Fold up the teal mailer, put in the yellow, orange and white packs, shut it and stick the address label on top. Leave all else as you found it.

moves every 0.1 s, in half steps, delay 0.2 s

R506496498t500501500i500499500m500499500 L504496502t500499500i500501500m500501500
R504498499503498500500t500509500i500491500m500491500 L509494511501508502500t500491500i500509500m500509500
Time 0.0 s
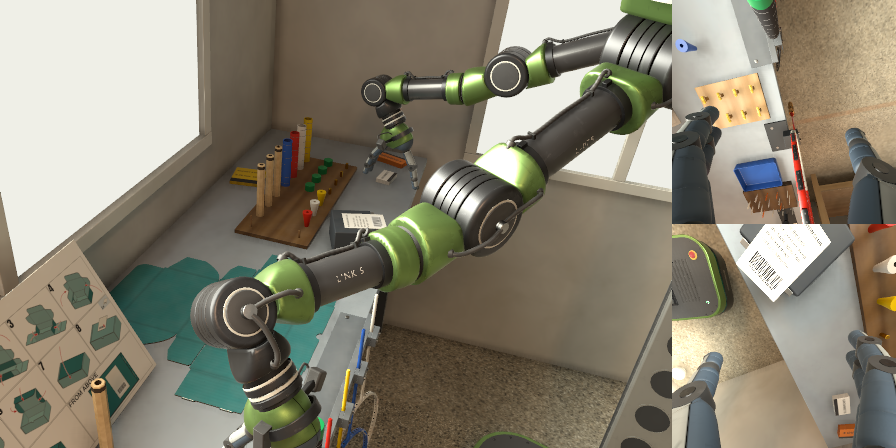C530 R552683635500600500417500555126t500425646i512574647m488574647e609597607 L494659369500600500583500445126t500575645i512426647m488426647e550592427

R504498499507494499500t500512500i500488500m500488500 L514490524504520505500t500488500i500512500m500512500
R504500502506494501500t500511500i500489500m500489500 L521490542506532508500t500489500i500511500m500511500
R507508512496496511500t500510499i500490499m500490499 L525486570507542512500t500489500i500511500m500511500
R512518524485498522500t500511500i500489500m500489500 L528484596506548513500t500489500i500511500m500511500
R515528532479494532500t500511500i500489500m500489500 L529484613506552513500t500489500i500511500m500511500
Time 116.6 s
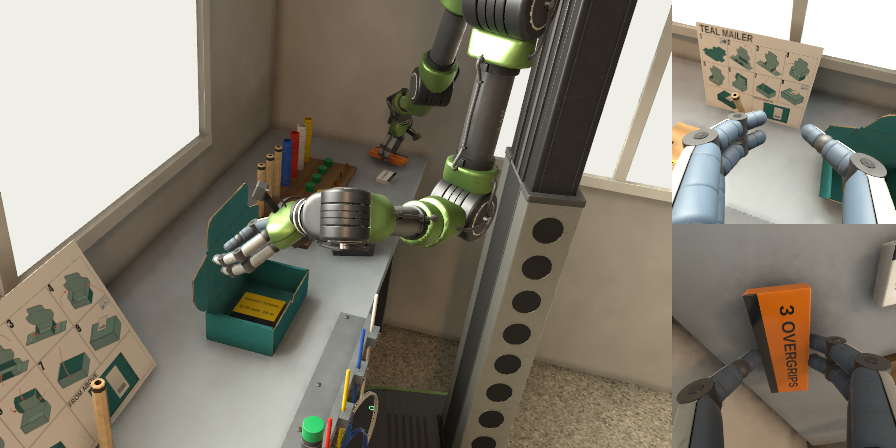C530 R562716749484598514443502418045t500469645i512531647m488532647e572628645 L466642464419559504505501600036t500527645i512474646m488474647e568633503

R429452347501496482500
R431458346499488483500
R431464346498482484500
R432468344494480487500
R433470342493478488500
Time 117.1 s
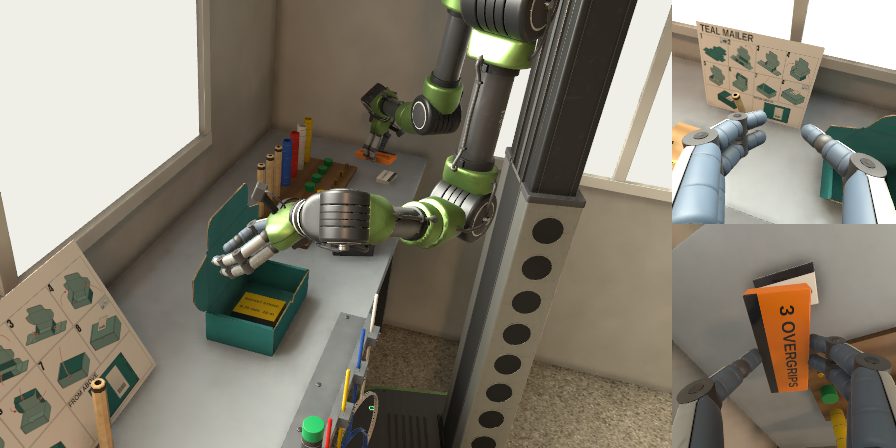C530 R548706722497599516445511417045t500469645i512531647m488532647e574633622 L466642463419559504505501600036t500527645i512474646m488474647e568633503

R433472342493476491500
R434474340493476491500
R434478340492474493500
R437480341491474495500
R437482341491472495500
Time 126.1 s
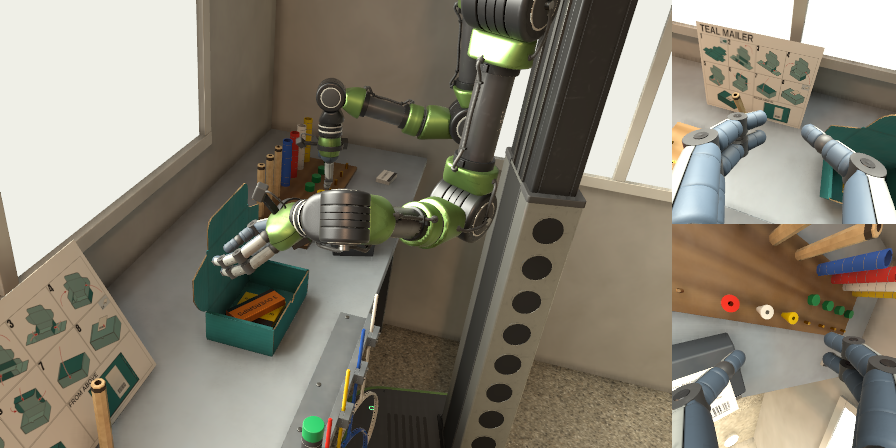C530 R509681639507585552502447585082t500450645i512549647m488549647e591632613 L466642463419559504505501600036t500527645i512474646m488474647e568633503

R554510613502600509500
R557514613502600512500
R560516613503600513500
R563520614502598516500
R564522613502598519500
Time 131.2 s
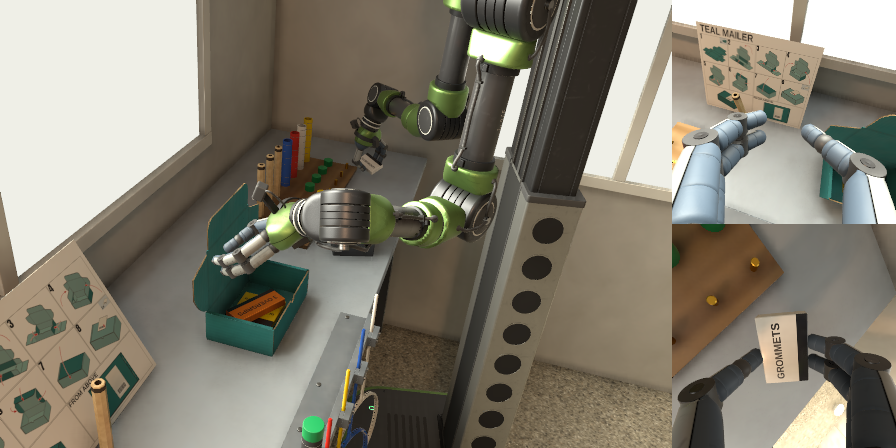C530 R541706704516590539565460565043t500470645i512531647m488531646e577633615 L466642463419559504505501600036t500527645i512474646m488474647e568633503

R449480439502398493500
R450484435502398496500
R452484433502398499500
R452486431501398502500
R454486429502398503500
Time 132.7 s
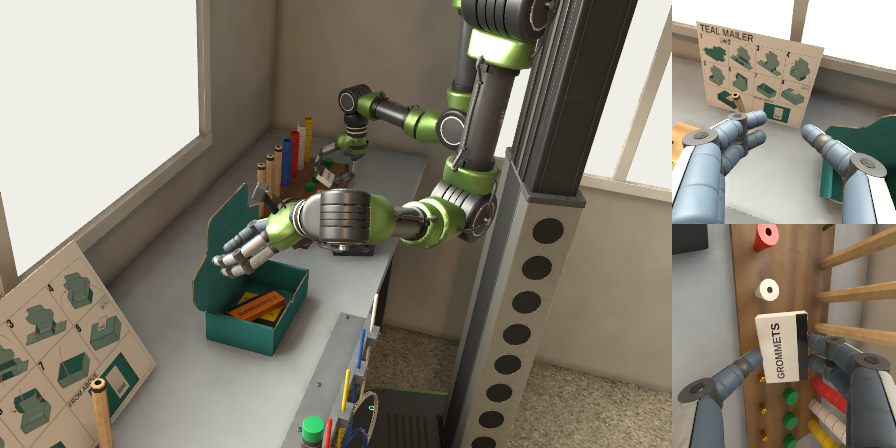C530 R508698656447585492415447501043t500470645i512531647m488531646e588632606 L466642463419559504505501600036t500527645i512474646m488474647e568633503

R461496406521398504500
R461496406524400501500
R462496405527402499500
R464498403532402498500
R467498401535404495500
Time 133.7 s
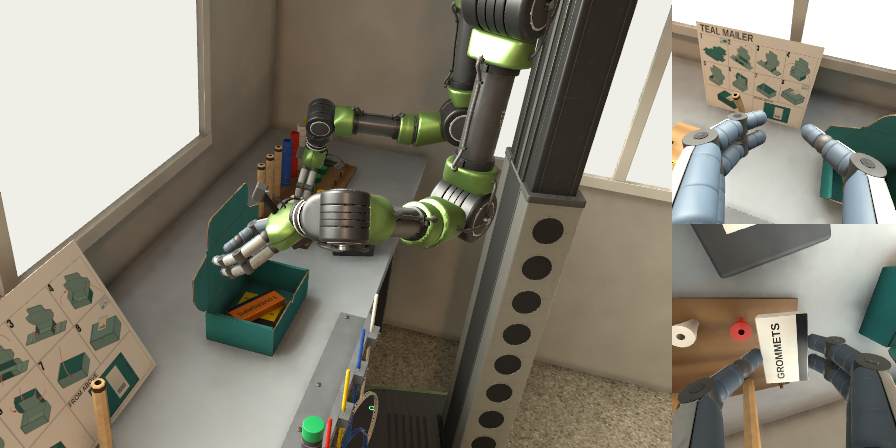C530 R493697617485596475494474404043t500470645i512531647m488531646e586633615 L466642463419559504505501600036t500527645i512474646m488474647e568633503

R490500449534446491500
R496498473519468495500
hold
hold
hold
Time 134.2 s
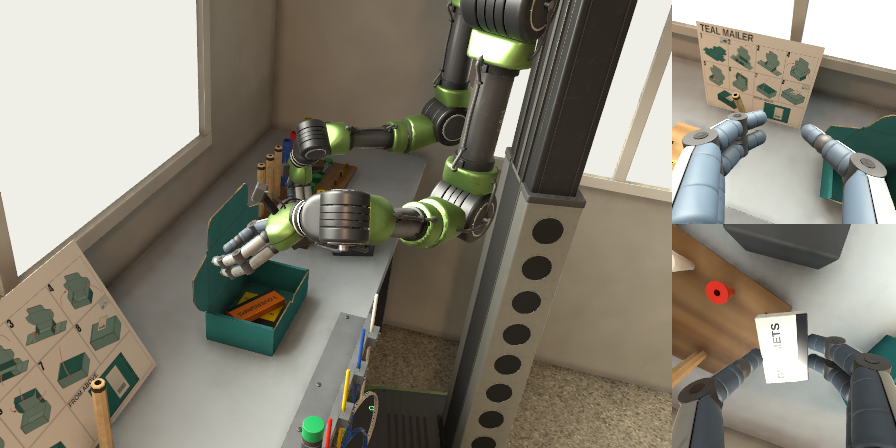C530 R489697603500600500542500409043t500470645i512531647m488531646e578633616 L466642463419559504505501600036t500527645i512474646m488474647e568633503

R501500502
hold
B500502499
B498510494
B496522488
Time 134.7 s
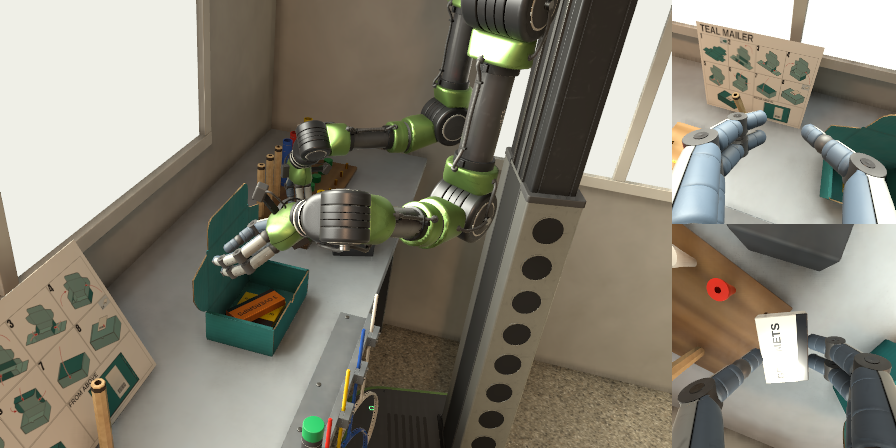C530 R489698603500600500543500410043t500470645i512531647m488531646e578633615 L466642463419559504505501600036t500527645i512474646m488474647e568633502

B494534483
B493544479
B492551475
B491556472
B491558470
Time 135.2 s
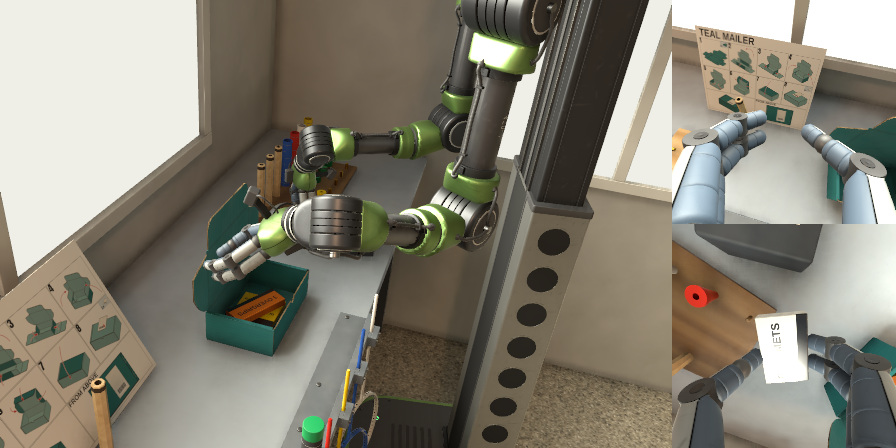C530 R494698593500600500537500407043t500470645i512531647m488531646e584633597 L462642455420559508511501599036t500527645i512474646m488474647e566633485

B491558470
B491556471
B492552473
B493545477
B494536482
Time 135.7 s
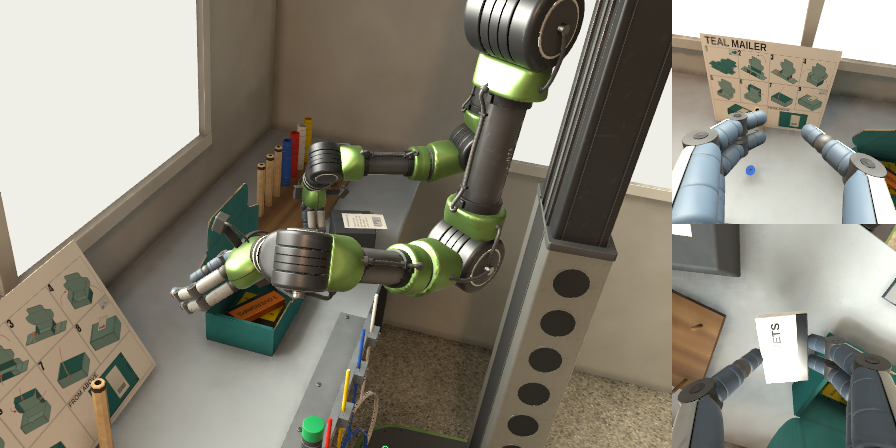C530 R500698571500600500527500404043t500470645i512531647m488531646e590633567 L453642437421559517522501598036t500527645i512474646m488474647e560633457

B495525487
B497514492
hold
hold
hold
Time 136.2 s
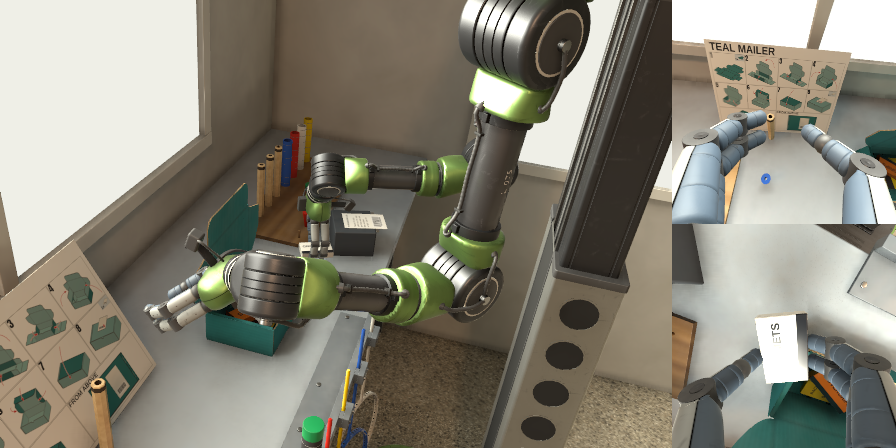C530 R502697561500600500522500402043t500470645i512531647m488531646e592633555 L449642429422559522527500596036t500527645i512474646m488474647e557633447

hold
hold
hold
hold
hold
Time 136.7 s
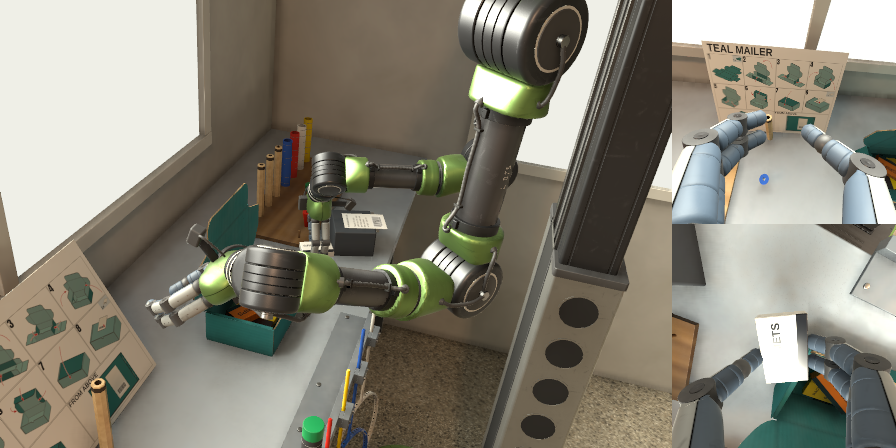C530 R503698562500600500522500402043t500470645i512531647m488531646e592633555 L449642431422559521527501596036t500527645i512474646m488474647e557633447

hold
R481494482500506500500
R457488455500512500500
R422480421500518500500
R398480397500522500500
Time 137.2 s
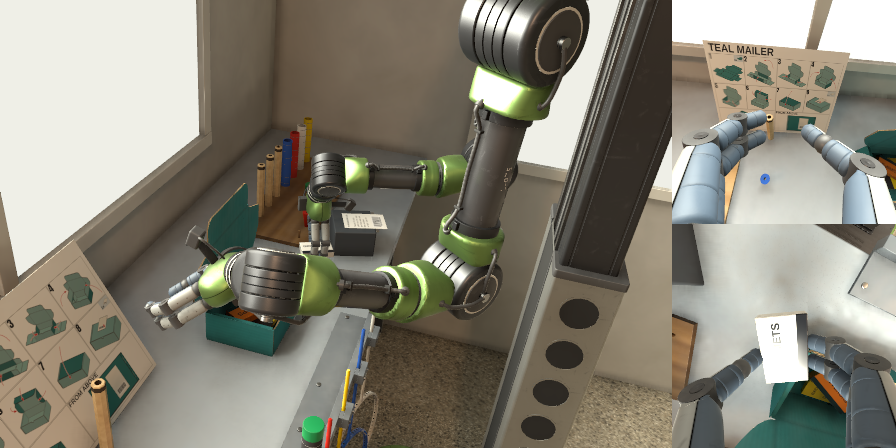C530 R501697560500600500520500402043t500470645i512531647m488531646e588633554 L449642431422559521527501596036t500527645i512474646m488474647e557633447

R381486380500526500500
R381498380498526501500
R407520403498520501500
R436536433498514501500
R470532465
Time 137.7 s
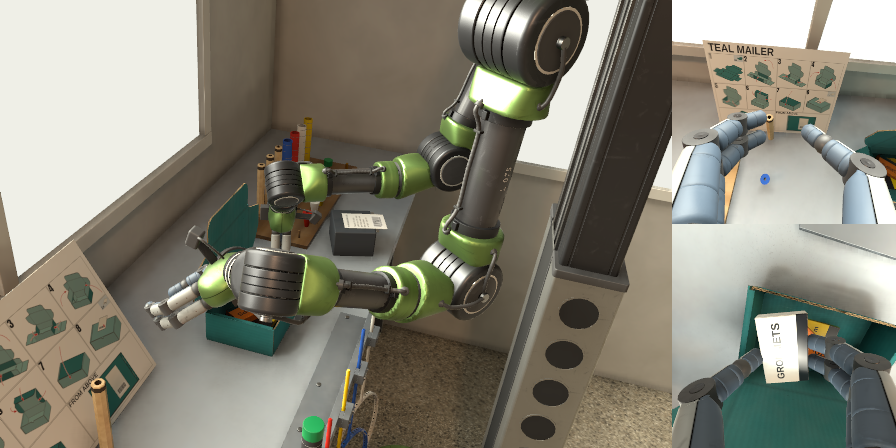C530 R478695537500600500503500400043t500470645i512531647m488531646e558627544 L449642430422559521527501596036t500527645i512474646m488474647e557633447

hold
hold
hold
hold
hold
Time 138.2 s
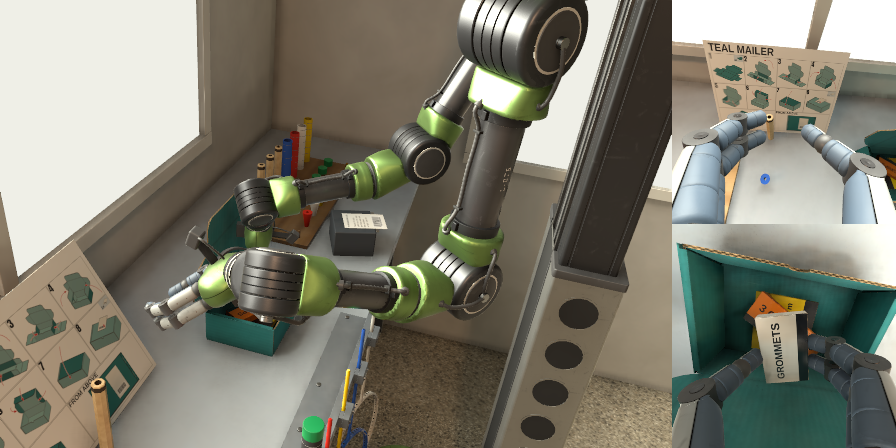C530 R472700531500600500499500400043t500470645i512531647m488531646e551624541 L449642430422559522527501596036t500527645i512474646m488474647e557633447

hold
R501498502
R502498503
hold
R502500503
hold
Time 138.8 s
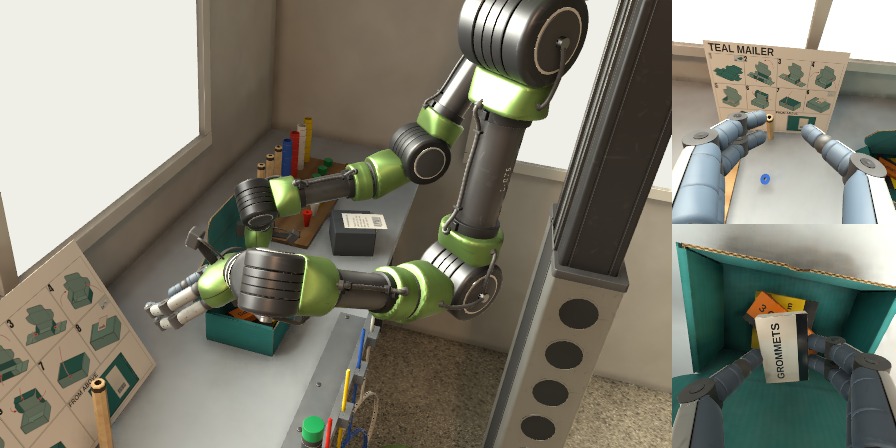C530 R472700531500600500499500400043t500470645i512531647m488531646e552624541 L449642430422559522527501596036t500527645i512474646m488474647e557633447

hold
hold
R503522500
R503546500
R504564502
R501564502
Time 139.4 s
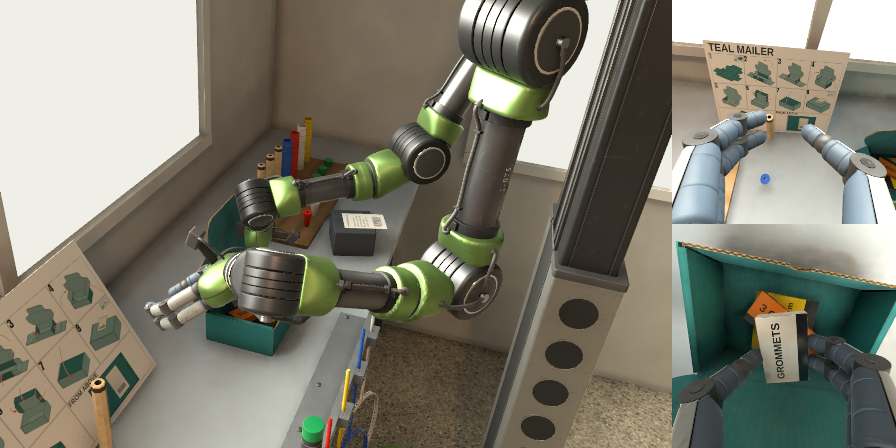C530 R472701531500600500499500400043t500470645i512531647m488531646e551624541 L449642430422559522527501596036t500527645i512474646m488474647e557633447

R501552502
R501534502
hold
hold
hold
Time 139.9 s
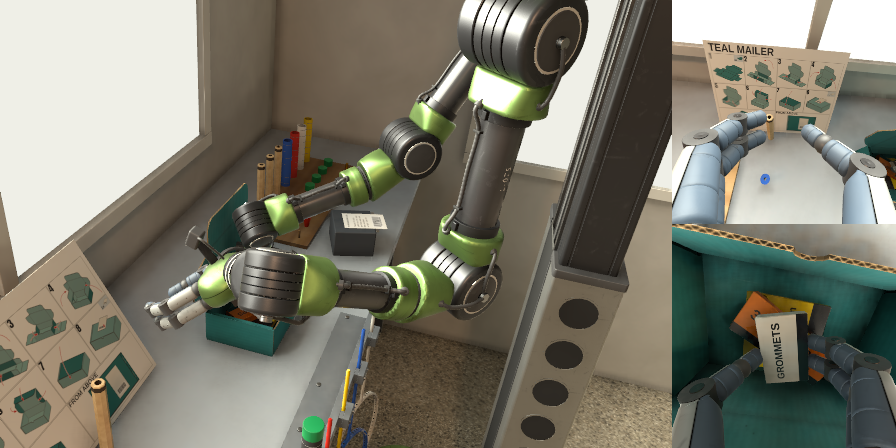C530 R472714531500600500499500400043t500470645i512531647m488531646e546621539 L449642430422559522527501596036t500527645i512474646m488474647e557633447

hold
hold
Rt500504499i500496499m500496499 L503506523499506498500t500503500i500497500m500497500
Rt500501500i500499500m500499500 L506518549498514497500
R501488502t500498500i500502500m500502500 L510540584497522492500
R502474503497506502500t500497500i500503500m500503500 L514560607497526492500
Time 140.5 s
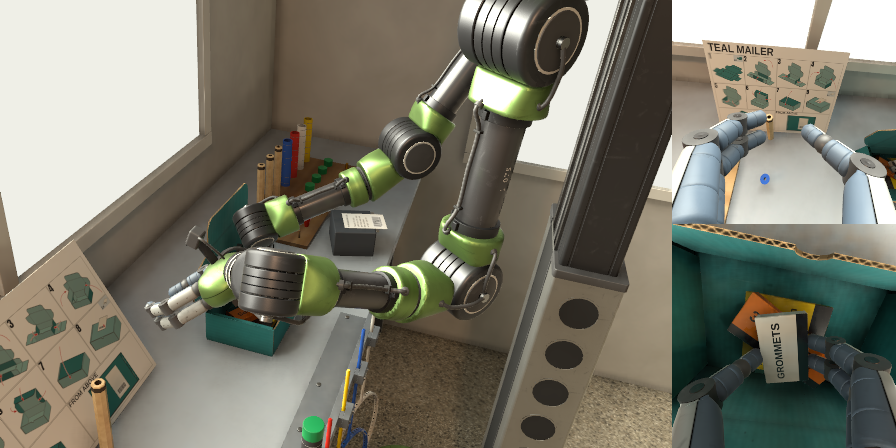C530 R472714531500600500499500400044t500470645i512531647m488531646e546621539 L449643432423559523529501596039t500528645i512473646m488473647e557633447

R507450509485528510500t500496500i500504500m500504500 L513576622497528492500
R512432518469556519500t500492500i500508500m500508500 L514582627497526492500
R517428528460576524500t500491500m500508500 L513586625497526492500
R519434533456584525500i500506500m500506500 L513588625497524492500
R520446538458588521500 L510588625497526492500
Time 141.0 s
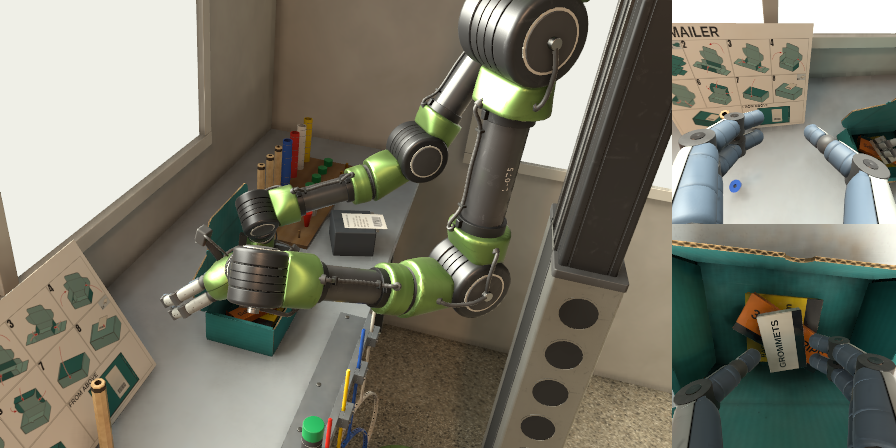C530 R472706533491599490479489403056t500464645i512537647m488537647e556626545 L451657456432564535546501589042t500530645i512471646m488471647e562633449

R520456541460590517500 L508590622497524492500
R520466541462592513500 L504590620497526492500
R521472539463592509500 L501590617497524492500
R521478539465594507500 L495576599496520495500
R522482541468594505500 L491558576498516497500
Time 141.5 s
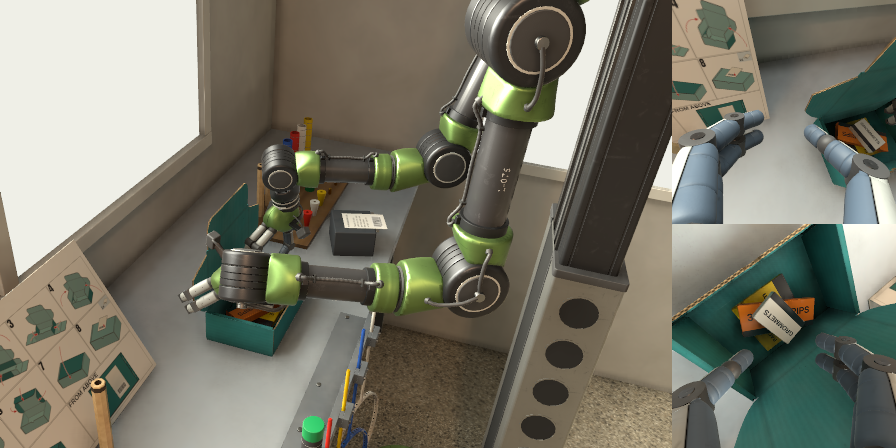C530 R475696540467591476433459438065t500458645i512541647m488541647e567631552 L452675480442569543560501580042t500530645i512471646m488471647e561633448

R521486539468596502500 L491532543
R521490539469596499500 L498514520
R520496538469596497500
R519500536471594495500
R517502535469594494500 L502498499
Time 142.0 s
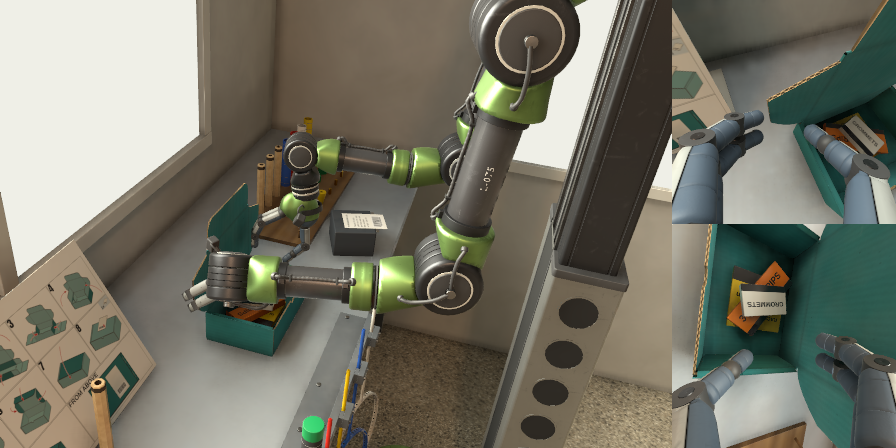C530 R479692549448584487415450514065t500458645i512541647m488541647e580633555 L451687495448571548568501573042t500530645i512471646m488471647e553633449

R517506535468594492500
R517510535465594492500
R517516535464594490500
R516520533460592488500
R515524532457590488500
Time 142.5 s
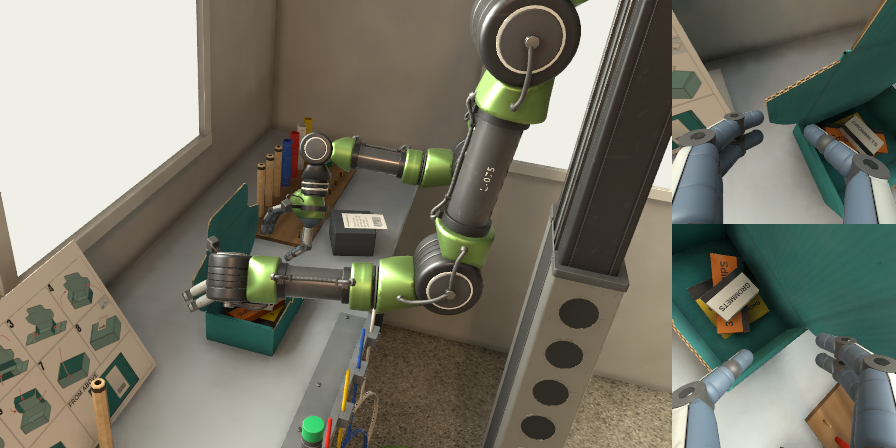C530 R482693557450586503446465577065t500458645i512541647m488541647e587633555 L451687495448571548568500573042t500530645i512471646m488471647e553633449

R512526531453588489500
R510530528452584487500
R507528522456570489500
R505524516463552491500
R503516510476530496500
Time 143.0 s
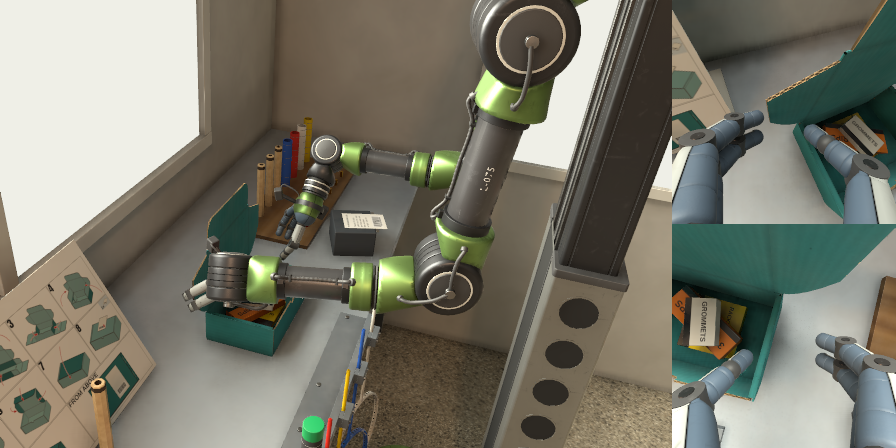C530 R485698563460592504499495600065t500458645i512541647m488541647e589633555 L451687495448571548568500573042t500530645i512471646m488471647e553633449

hold
hold
hold
hold
hold
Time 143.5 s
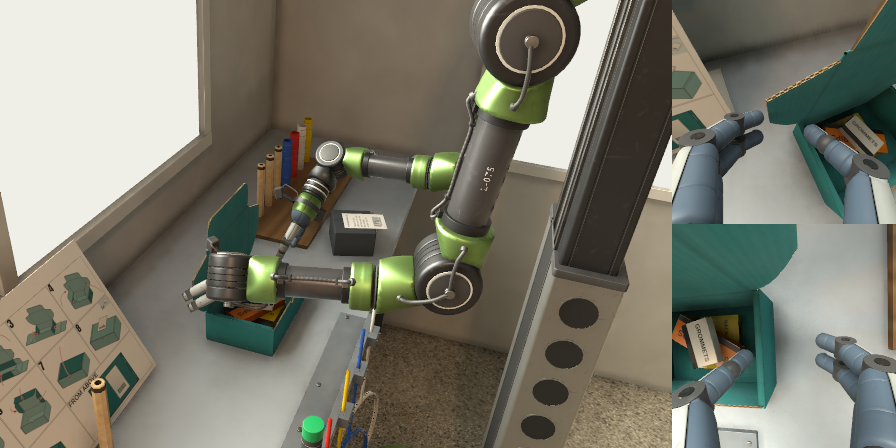C530 R485702565464593497523512597065t500458645i512541647m488541647e589633555 L451687495448571548568500573042t500530645i512471646m488471647e553633449

hold
R502498499
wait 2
R502498499t500509500i500492500m500492500 L503498498
Rt500503500i500498500m500498500
Rt500512499i500491499m500491499
R502502499t500505500i500495500m500495500
R502512499i500495500m500495500
R502526499t500502501i500495501m500495501
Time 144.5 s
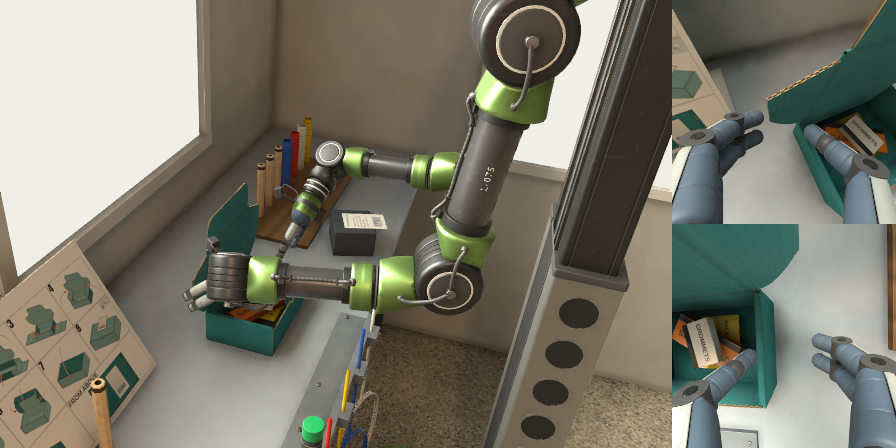C530 R485702565464593497523512597056t500464645i512537647m488536647e589633555 L451687495448571548568500573042t500530645i512471646m488471647e553633449

R503532500t500508499i500494499m500494499 L503500500
R503532500t500501500i500497500m500497500 L500500500
R503530500i500499500m500499500 L485498507
R504534502t500499501 L467498516
R504534502 L468500531
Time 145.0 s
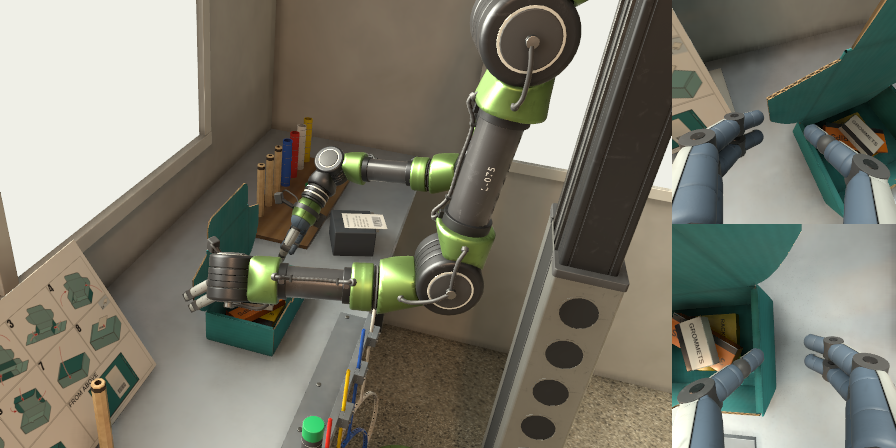C530 R485705565463593496523513597041t500470645i512528646m488528646e588633555 L451687495448571548568500573042t500530645i512471646m488471647e553633449

R504534502t500500502 L482502542499498498500
L501502546500494497500
Rt500501503 L509500544500486500500
L515500532500470500500
L518500519500452500500
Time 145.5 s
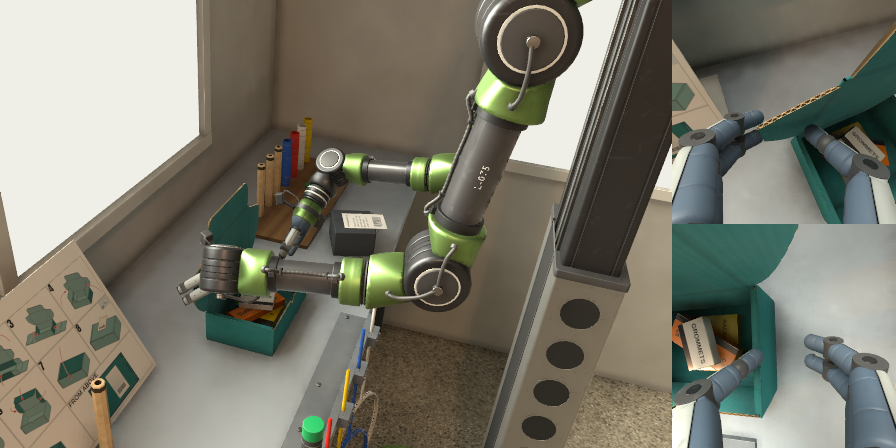C530 R485706565462592494522516596043t500469644i512529647m488529647e587633556 L447687501448571547567500574043t500530645i512471646m488470647e548633450

Rt500501503 L523500507500440500500
L528498500500438500500m500503499
Rt500501503 L534498504501440502500
L536498513501444502500m500504499
L540498522501458502500
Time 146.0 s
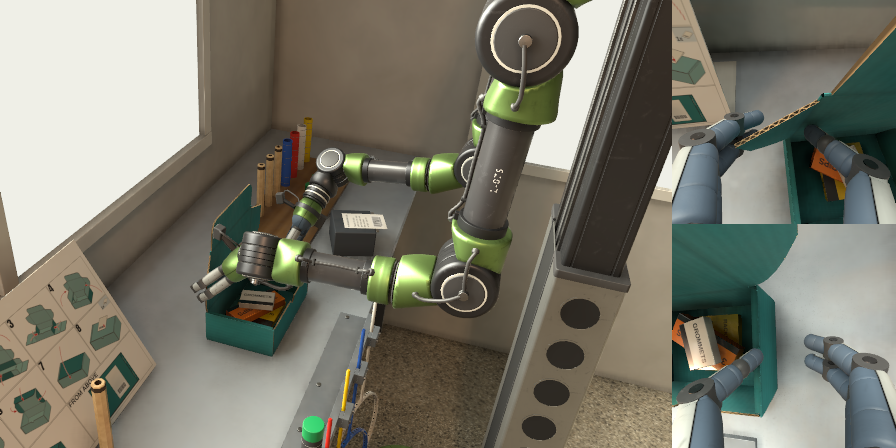C530 R485706565462592493522516596043t500469645i512529647m488529647e587633556 L451687504436571527540501592043t500530645i512471646m488469647e561633448

L543498532501474502500
L541500542501486502500m500504499
L536500551502490499500
L524500555499492496500
L509498557498494494500m500505499
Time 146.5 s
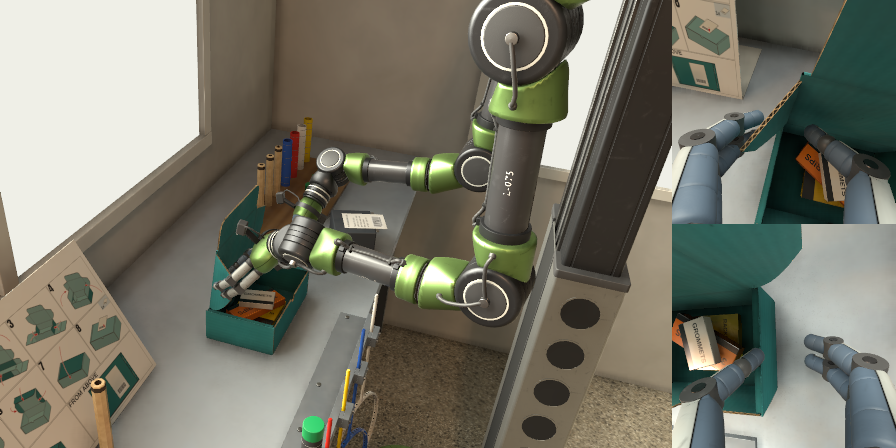C530 R485705565462592493522516596042t500470646i512529647m488529647e587633556 L461687509430570508512500599043t500530645i512471646m488470647e569633442

L494496553497496490500
L484496551497498487500
Rt500499502 L476496547496502483500i500504500m500503500
L471498544495504481500m500500501
L467500536495508481500i500508499m500498500
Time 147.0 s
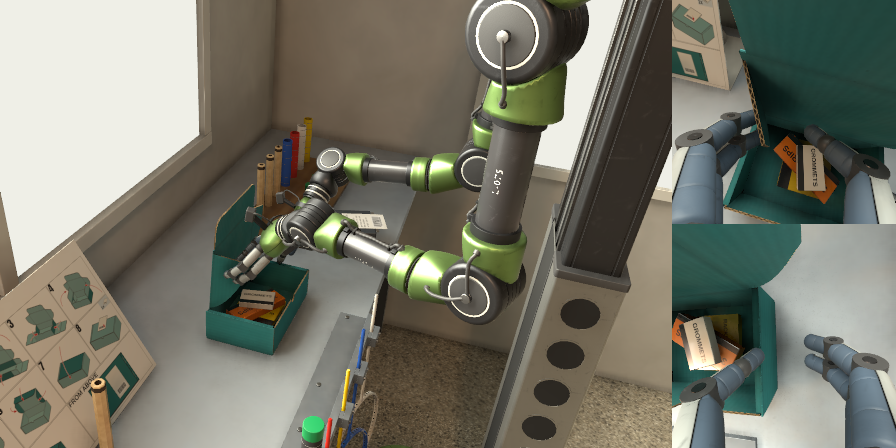C530 R485705565461592493522516596042t500470646i512529647m488529647e587633556 L463686519433574505508501600044t500530645i512466647m488473646e564633445

L468502531496510483500i500509498m500497500
L470502524497512487500i500509498
Rt500500501 L477502519500512490500i500508498
L482502512i500507499
hold
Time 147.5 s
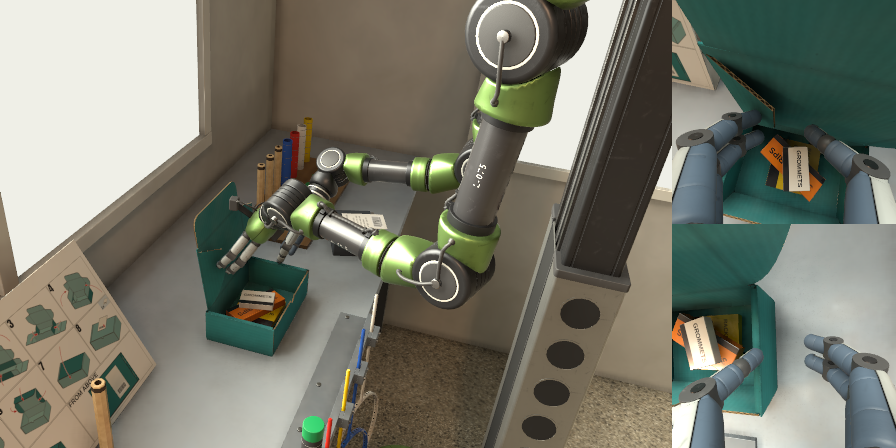C530 R485705565461592493522516596043t500469646i512529647m488529647e587633556 L458686526443582505513503599043t500530645i512469646m488472646e554633453

L495502504500502497500i500504500
Li500503500
Rt500501502 Li500502500
Li500501500
Li500500501
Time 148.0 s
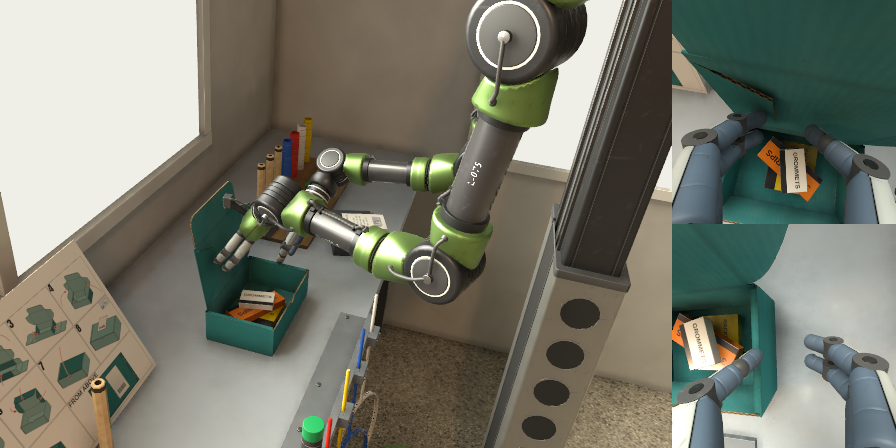C530 R485706565462592493522516596043t500469645i512529647m488529647e587633556 L456686528445583508517502599041t500530645i512474646m488471646e552633454

Rt500502502 Li500499500
L509504493501498507500t500508500i500489501m500492500
L534506475505494522500t500517500i500478500m500483500
R502524499 L556506455508496529500t500524500i500466499m500476500
R502506499 L565508438508502529500t500527500i500462496m500473500
R499476506512492506500 L550514409506510511500t500524500i500469497m500476500
R494442515517476525500t500502501 L526526375503514482500i500486500m500483500
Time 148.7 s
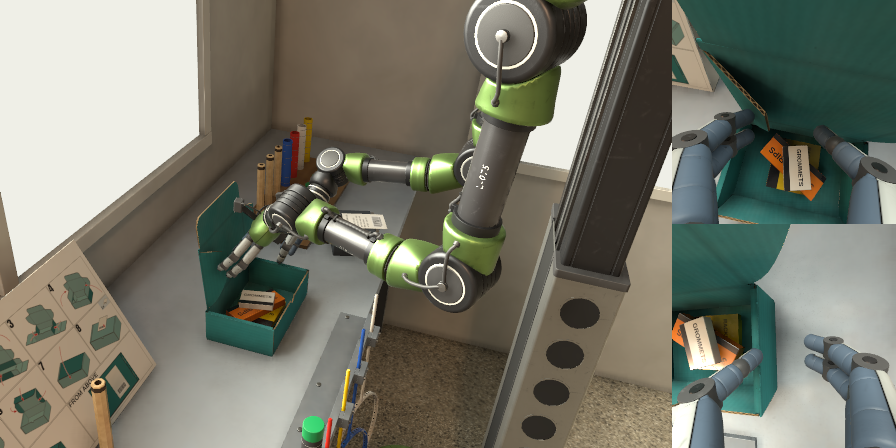C530 R485705565462592493522516596043t500469646i512529647m488529647e587633556 L461686524438578508515501599071t500544646i512456647m488457647e559633449

R480416529521460545500t500501499 L498538353502520458500i500499502
R465412536519450556500t500500499 L480550347504522443500
R453430537517452553500t500499499 L472560366502522445500t500501500i500504501
R446452528512460544500t500499499 L473564399501516456500
R452472517508474529500 L480562437499510470500
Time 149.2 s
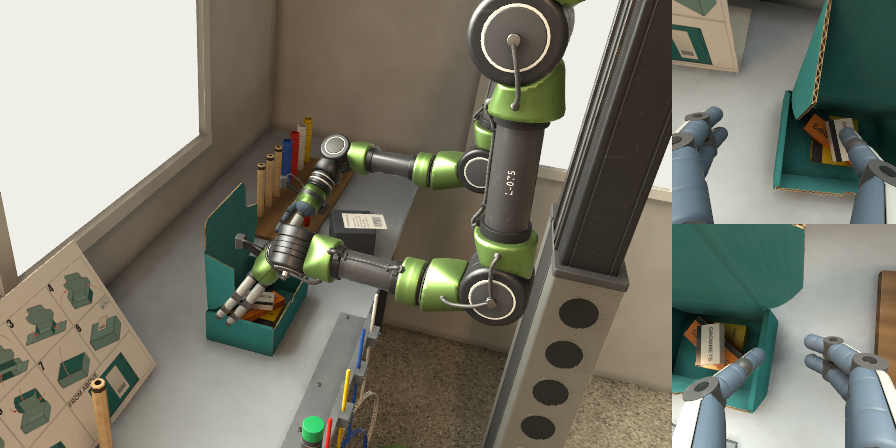C530 R481692570442581492496507600041t500471646i512529647m488529647e588633555 L465694496454587518527494596120t500568646i512431647m488432647e566633447

L491554466
L499544486499502493500
L503536495
L503530498
L503528500
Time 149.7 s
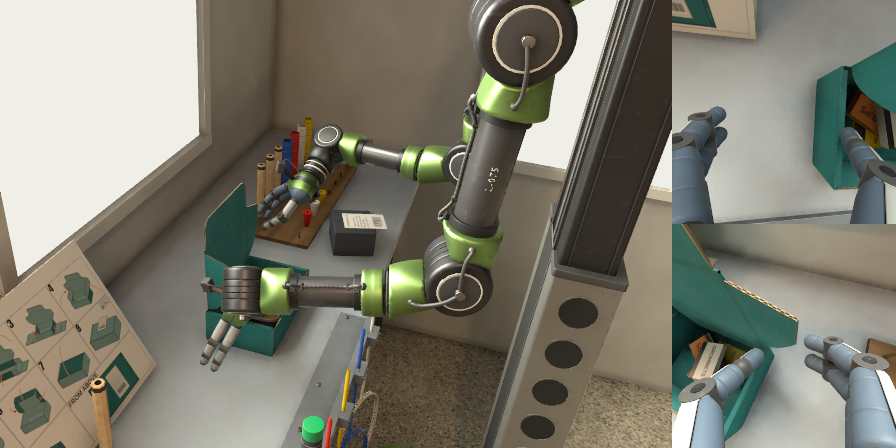C530 R473687573431571486481501598042t500470646i512529647m488529647e584633558 L462706485471593521531488594119t500569646i512433647m488432647e556633449

L503524500
L503522500
R498500501 Lt500496501
Lt500495502
Lt500494502
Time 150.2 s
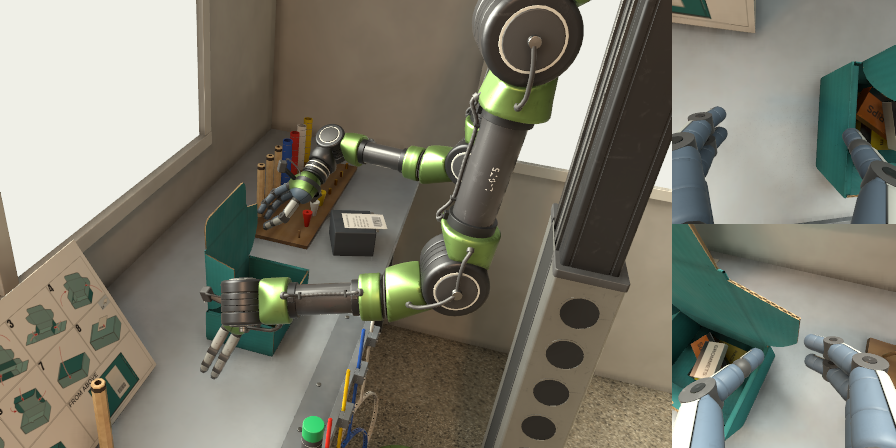C530 R473687573431571486481500598042t500470646i512529647m488529647e584633558 L462709485471593524531485594123t500572644i512433647m488432647e554633449

Lt500493503
Lt500492503
Lt500492503
R500502500 Lt500491503
hold
Lt500490504
Lt500490504
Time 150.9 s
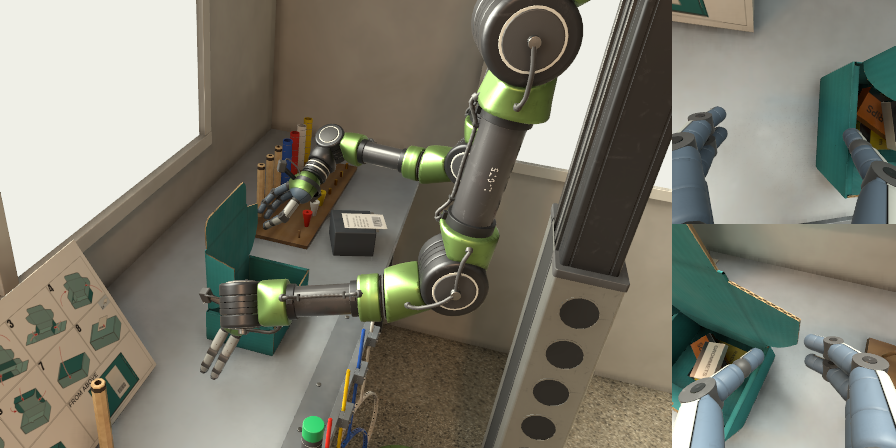C530 R473687573431571486481501598042t500470646i512529647m488529647e584633558 L462709485471592525531484594122t500572644i512433647m488432647e554633449

Lt500489504
hold
Lt500489504
R498500501 Lt500488504
R500498503500500497500
R497498505499500493500 Lt500488503
R479498509 Lt500487503
R463500509
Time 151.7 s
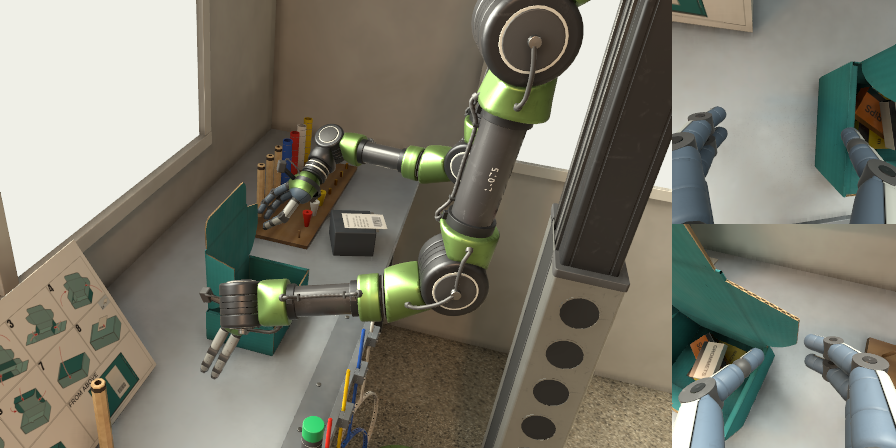C530 R473687573432572486481501598042t500470646i512529647m488529647e583633558 L462709485471592525531484594121t500570645i512433647m488432647e554633449

R458502492
R466502473500502500500 Lt500487503
R479500458500506500500
R489498457500514500500
R498498466500532500500
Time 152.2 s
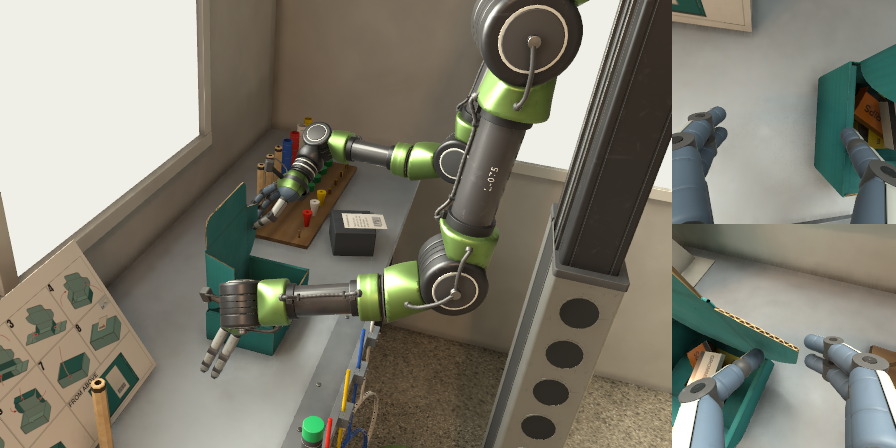C530 R466687571433573487482502598042t500470646i512529647m488529647e578632560 L462709485471592526531484594120t500569645i512433647m488432647e554633449

R508500475502548499500
R519500482503558500500
R528498483503562500500t500499500 Lt500487504
R528496478501560502500
R528496470501556502500m500497499
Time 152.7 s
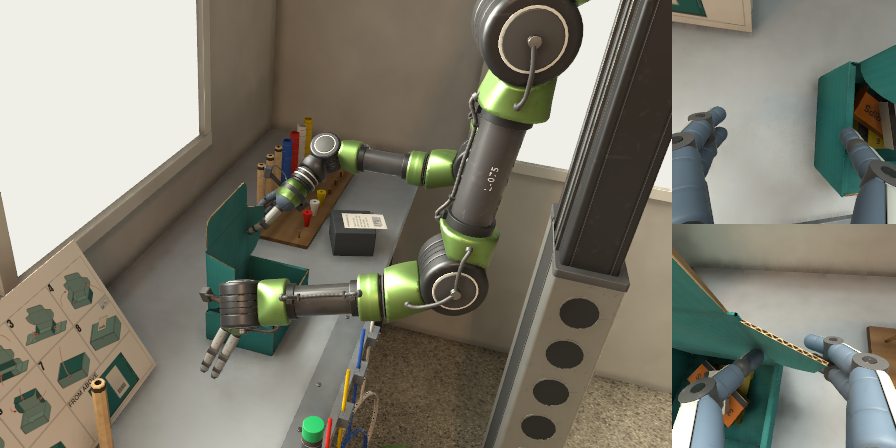C530 R468687566433574510515500599043t500470645i512529647m488531647e590633555 L462709485471592526531484594119t500569645i512433647m488432647e554633449

R526496459501540502500
R524496450501526502500m500497499
R515498442498514501500
R506498437500508500500m500496499
R491498441499506498500
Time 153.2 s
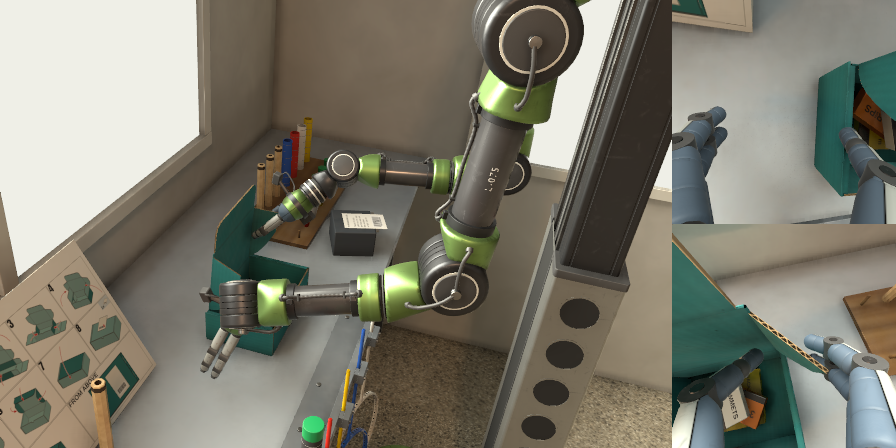C530 R473687559438573529542499591043t500470645i512529647m488531647e599633554 L462708485471592526531484594119t500568646i512433647m488432647e554633449

R480498447498506494500m500495499
R469496458497504490500m500495499
R463496466496502488500m500494499
R458496472495498484500 Lt500489503
R455498479493496482500
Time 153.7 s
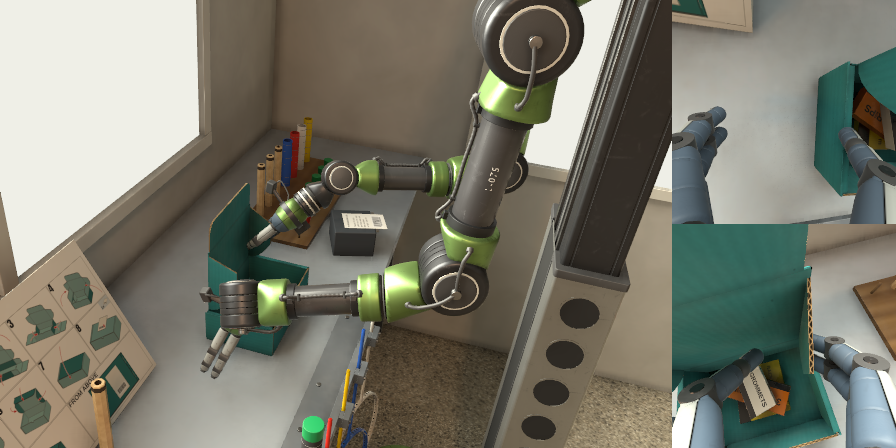C530 R470686547443576531546499589044t500470645i512532647m488529646e594633555 L462708485471592526531484594118t500568646i512433647m488432647e554633449

R458498485493492482500i500495499m500500501
R461500490493490485500i500493499m500503501
R467502493494488487500i500492499
R472502497495488491500i500491498
Ri500490498 Lt500489503
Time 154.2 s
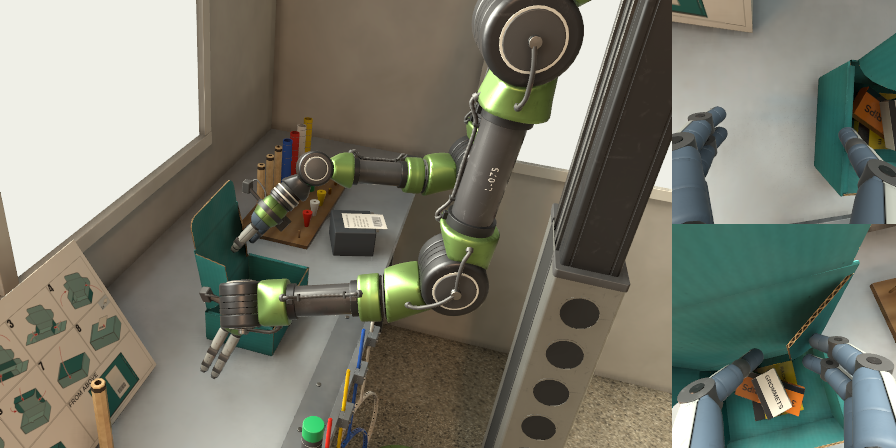C530 R462686544450583526542497591044t500470645i512534647m488527647e584633554 L462708485471592526531484594119t500568646i512433647m488432647e554633449

R490500500i500491498m500501500
R496500501499498498500i500493499 Lt500489503
hold
hold
hold
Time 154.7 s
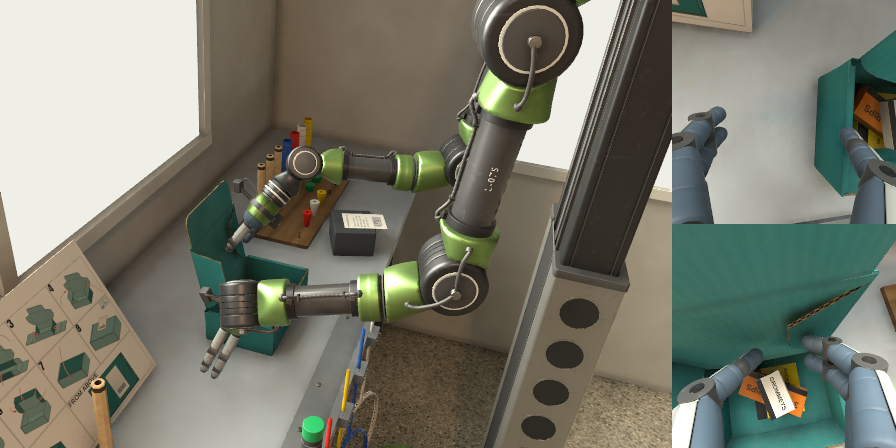C530 R459686544452585522538498592041t500470645i512526646m488529647e578633554 L462708485471592526531484594120t500569645i512433647m488432647e554633449

R530500499504502515500t500492500i500508501m500509500
R562502501508506527500t500485500i500518501m500515500
R591502512509502531500i500521501
R594498515511494527500i500519500m500509500
R565474479521480517500i500510499 Lt500487503
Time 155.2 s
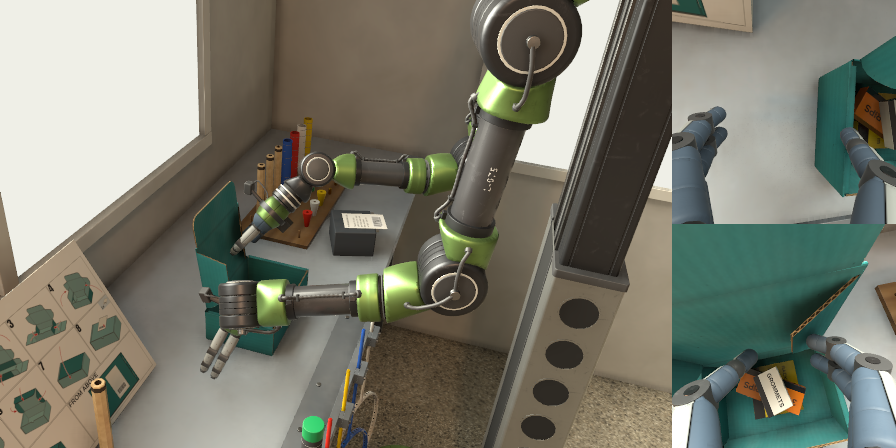C530 R465686544445580525540499592059t500460646i512536647m488538647e585633554 L462709485471592526531484594120t500569645i512433647m488432647e554633449

R526446436537468504500i500501500
R488414418554454498500i500497500
R464394429569444494500i500495500
R449382456577436495500i500496500
R443378476580434495500i500498500
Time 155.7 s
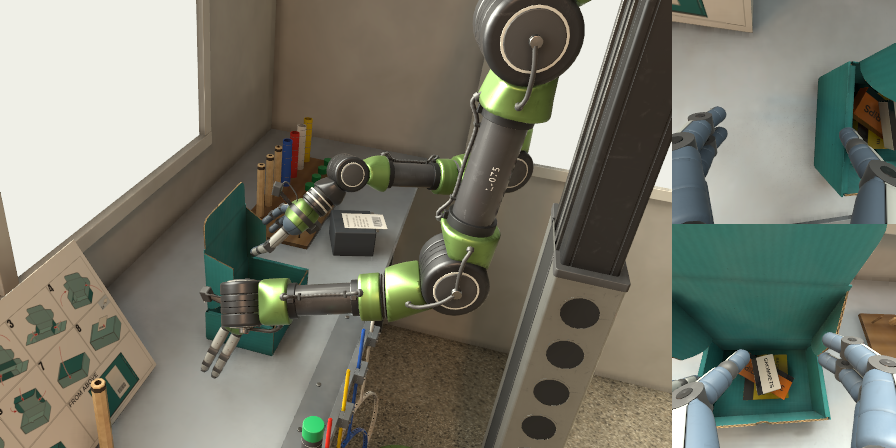C530 R474676535433568530520478596073t500455645i512547647m488544647e599633556 L462708485471592525531484594119t500568645i512433647m488432647e554633449

R437380494580432498500
R434386507581434499500 Lt500487504
R430398518580434500500
R426412523578438502500
R429442523562450501500
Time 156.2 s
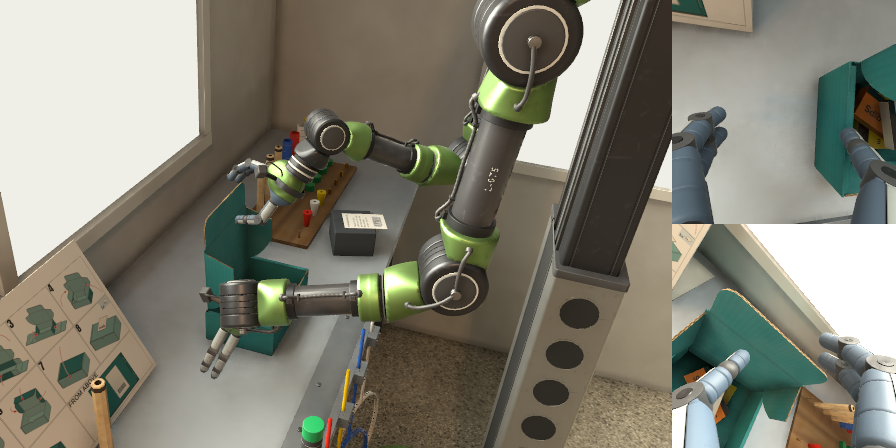C530 R459648532417549528475423559072t500455645i512544647m488544647e579633551 L462709485471592525531484594120t500569645i512433647m488432647e554633449

R440470517545464502500
R462490510526480500500 Lt500486504
R483498504
hold
R500500500
